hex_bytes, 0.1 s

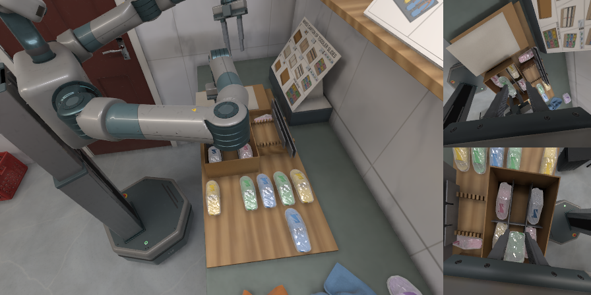R -36 640 702, 0 100 -8, -100 0 -9, 42. L 21 442 913, 10 92 -38, 94 -21 -26, 48. Base. Camera 1631, -6 76 64, 100 8 0

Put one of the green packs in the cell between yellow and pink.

803803810800800800B647F88047FF800800800A02800800800
